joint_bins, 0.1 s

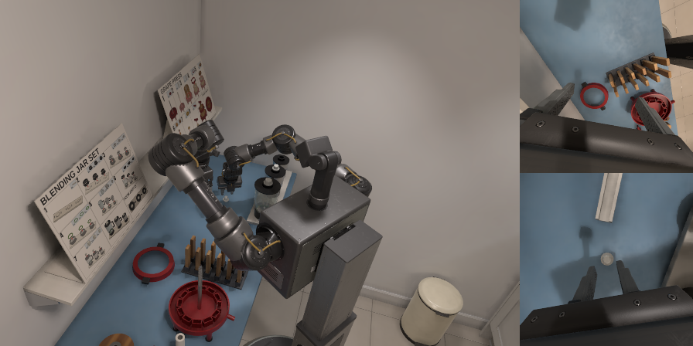R joints 97 3 -123 72 -63 -4 8, 652 -124 74, 31 -16 -94, -44 -90 1, 36. L joints 135 20 -117 108 -68 37 -98, 480 161 342, -1 0 -100, -100 5 1, 110. Torso joints 784. Base. Camera -523 870 1364, 56 -57 -60, -65 -75 10

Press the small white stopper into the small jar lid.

126 129 128 128 131 126 128 84 128 128 128 128 128 128 128 255 128 128 128 128
